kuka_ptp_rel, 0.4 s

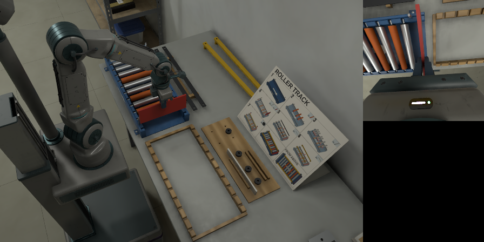R joints -32 2 -26 130 1 48 4, 394 36 960, 0 0 -100, 1 -100 0, 5. Torso joints 463. Base. Camera 110 -785 1967, 25 56 -79, 91 -41 0

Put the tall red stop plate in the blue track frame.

PTP_REL {A1 0.51, A2 2.35, A3 0.26, A4 1.50, A5 1.59, A6 -3.61, A7 -1.43}
GRIP(0.3)
